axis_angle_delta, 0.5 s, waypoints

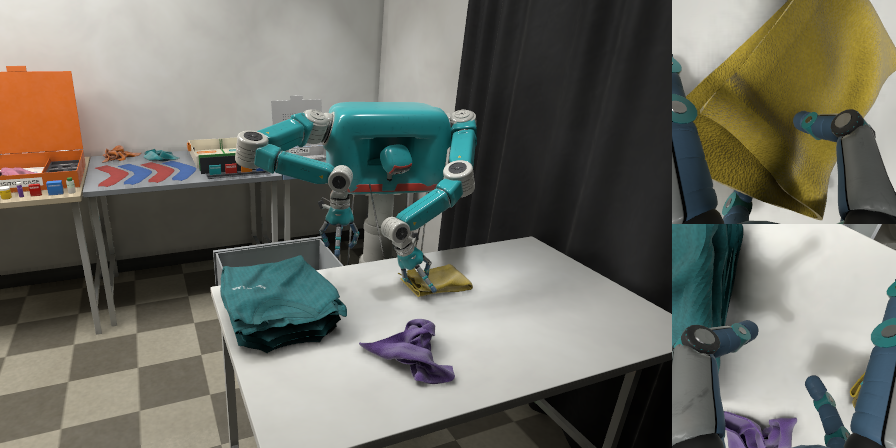R 384 -229 958, 0 1 -100, 21 98 1, 60, tips 0 -37 123, 96 0 109, 0 37 123, -96 0 108. L 408 42 834, -10 49 -86, -16 85 50, 27, tips 0 20 122, 96 0 109, 0 -20 122, -96 0 109. Base. Camera 1773 -472 1615, -91 15 -39, 15 99 3

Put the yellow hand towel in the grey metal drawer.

right position: 0.0 0.0 0.0; gripper: 6.0; thumb: 0.0 0.0 0.0; index: 0.0 0.0 0.0; middle: 0.0 0.0 0.0; ring: 0.0 0.0 0.0
left position: 1.3 -6.9 0.5; rotation: -0.98 -0.20 0.00 20.3; gripper: 3.1; thumb: 0.0 0.2 0.1; index: 0.1 0.0 -0.1; middle: 0.0 -0.2 0.1; ring: 0.0 0.0 -0.1
base: 0.0 0.0 0.0
